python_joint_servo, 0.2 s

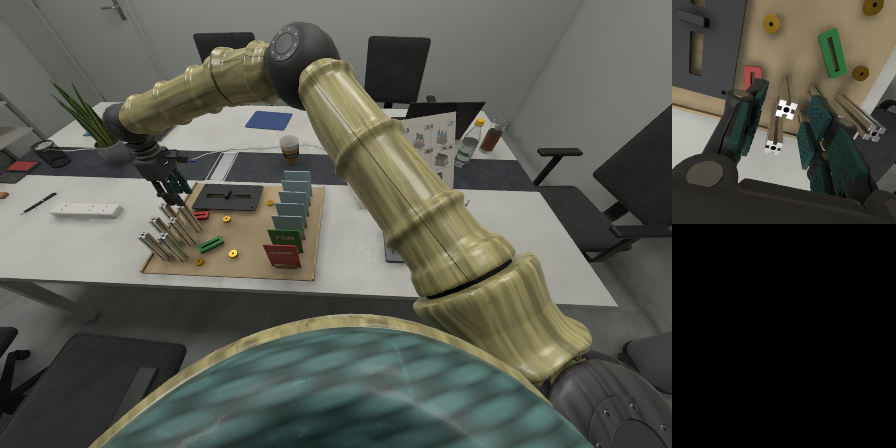R joints 110 -12 58 64 -54 -70 -8, 774 314 184, -1 -1 -100, -95 30 0, 42. Torso joints 617. Base. Head -15 51. Camera 124 -20 709, 61 -16 -78, -26 -97 0
arm.servo_j([1.919, -0.212, 1.015, 1.122, -0.948, -1.213, -0.147])
arm.gripper.move(0.042)
torso.move(0.617)
base.move(0.000, 0.000, 0.000)
head.move(-0.260, 0.890)

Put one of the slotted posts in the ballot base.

arm.servo_j([1.916, -0.215, 1.013, 1.119, -0.948, -1.212, -0.146])
head.move(-0.259, 0.890)
